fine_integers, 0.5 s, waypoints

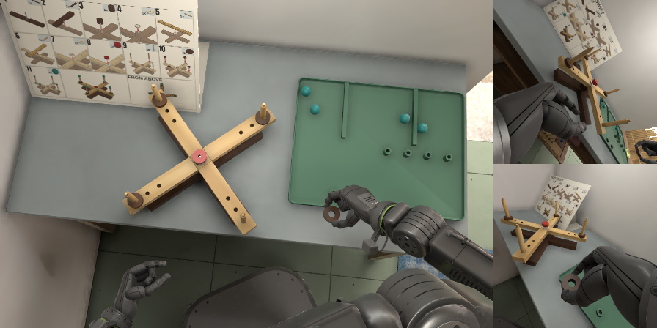R 252 -255 142, 1 47 -88, 100 -3 0, 16, tips 13 18 104, 12 57 105, 6 38 53, -9 36 47, -18 35 43. L 286 110 107, 1 -100 1, -91 0 41, 8, tips 12 -25 105, 13 -54 106, 6 -37 62, -8 -33 55, -18 -33 50. Base. Camera 186 -37 1130, 23 -10 -97, -40 -92 0
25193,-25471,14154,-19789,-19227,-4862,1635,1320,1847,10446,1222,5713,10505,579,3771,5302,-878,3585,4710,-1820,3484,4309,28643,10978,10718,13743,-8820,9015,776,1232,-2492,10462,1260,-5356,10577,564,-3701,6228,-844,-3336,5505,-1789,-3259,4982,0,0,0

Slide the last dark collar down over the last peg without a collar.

32085,-9635,18740,-11786,-24127,-2904,106,1420,3684,9948,1477,4004,9945,580,3698,5375,-896,3605,4683,-1760,3399,4369,28717,10977,10697,13747,-8820,9007,781,1224,-2495,10464,1206,-5380,10580,560,-3700,6180,-852,-3339,5512,-1764,-3258,4986,4,-2,-4
